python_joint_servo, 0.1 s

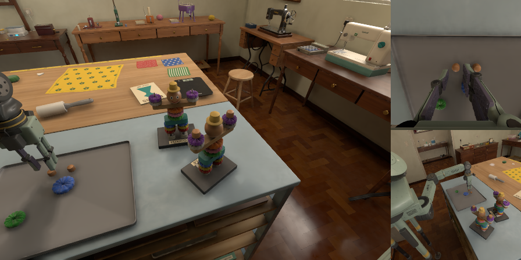R joints -62 102 83 84 78 98 -14, 758 183 911, 0 0 -100, -18 -98 0, 31. Torso joints 598. Base. Camera 230 -41 1338, 67 -37 -64, -48 -88 0
arm.servo_j([-1.086, 1.787, 1.445, 1.472, 1.368, 1.719, -0.237])
arm.gripper.move(0.031)
torso.move(0.598)
base.move(0.000, 0.000, 0.000)

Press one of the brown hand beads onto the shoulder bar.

arm.servo_j([-1.095, 1.762, 1.466, 1.495, 1.388, 1.692, -0.244])
arm.gripper.move(0.029)
